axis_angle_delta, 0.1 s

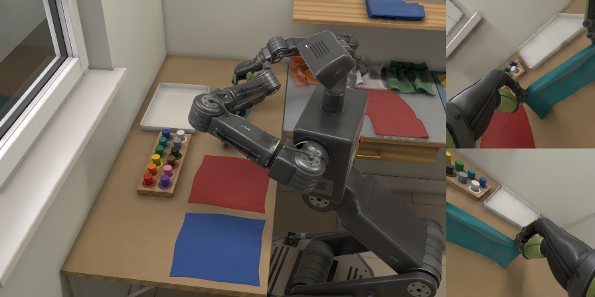R 413 -293 121, 10 5 -99, 98 17 11, 0, tips 17 49 121, 24 53 124, 6 53 124, -10 43 56, -22 42 51. L 368 -93 113, 9 -1 -100, -98 -15 -8, 0, tips 13 -47 120, 23 -45 124, 5 -58 123, -10 -43 56, -22 -42 51. Base. Camera -163 1258 1141, 31 -72 -62, -92 -38 -1

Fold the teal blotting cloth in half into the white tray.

right position: 1.2 -0.1 1.6; rotation: 0.19 -0.87 -0.45 2.2; thumb: 0.2 1.5 -0.9; index: -0.3 -1.0 -0.5; middle: -0.2 -0.9 -0.6; ring: 0.0 0.0 0.0; little: 0.0 0.0 0.0
left position: 1.2 -0.1 1.6; rotation: 0.21 -0.95 -0.24 2.0; thumb: 0.5 -1.5 -0.7; index: -0.4 1.2 -0.6; middle: 0.0 0.8 -0.4; ring: 0.0 0.0 0.0; little: 0.0 0.0 0.0
base: 0.0 0.0 0.0
